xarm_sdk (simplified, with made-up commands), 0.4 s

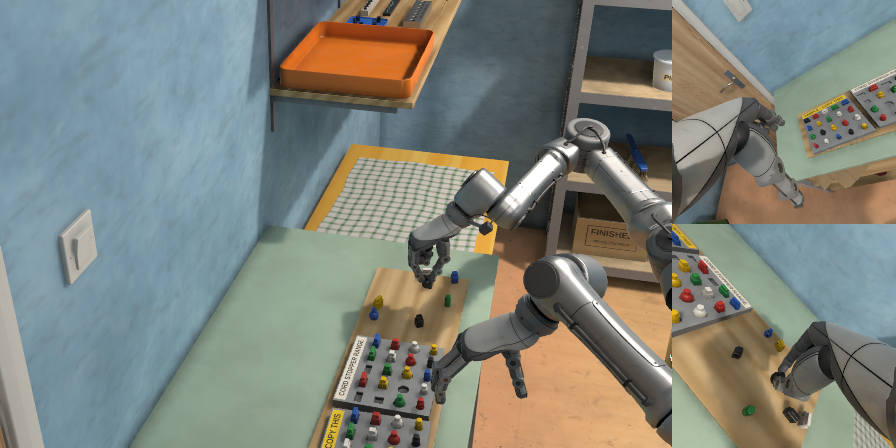R 580 -350 85, 0 0 -100, 100 9 0, 0, tips 17 39 133, 17 62 135, 7 47 77, -11 44 68. L 549 245 279, 0 0 -100, -100 0 0, 104, tips 9 10 133, 25 -112 135, 6 -113 135, -11 -113 131. Base. Camera 751 1284 1164, 2 -86 -50, -100 -2 1
right.set_servo_cartesian([579.5, -350.0, 85.1, 179.9, 0.2, 94.9])
right.set_gripper_position(0)
right.move_thumb(16.7, 39.0, 133.4)
right.move_index(17.2, 61.8, 135.0)
right.move_middle(7.0, 46.9, 76.9)
right.move_ring(-10.8, 44.0, 68.1)
left.set_servo_cartesian([548.8, 245.1, 279.0, 179.9, 0.1, -90.0])
left.set_gripper_position(850)
left.move_thumb(8.8, 9.9, 133.1)
left.move_index(24.9, -112.5, 134.8)
left.move_middle(6.5, -112.6, 135.3)
left.move_ring(-11.4, -113.2, 131.3)
base.move(0.0, 0.0, 0.0)

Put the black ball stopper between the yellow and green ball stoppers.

right.set_servo_cartesian([600.3, -252.1, 87.3, 180.0, 0.2, 97.3])
right.move_thumb(17.7, 48.2, 130.8)
right.move_index(19.2, 52.6, 131.5)
right.move_middle(7.0, 47.0, 72.8)
right.move_ring(-10.8, 45.0, 63.1)
left.set_servo_cartesian([549.6, 245.3, 278.4, 179.9, 0.0, -90.0])
